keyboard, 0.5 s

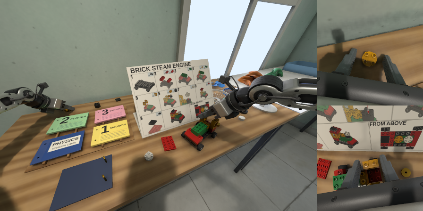R 200 289 356, -37 79 49, 80 0 60, 41. L -530 366 498, 4 76 65, 100 0 -7, 56. Base. Camera 1132, 0 57 82, 100 0 0

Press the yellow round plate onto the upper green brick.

R> d37 r52 w28 i1 e2 j1 L> r6 x36
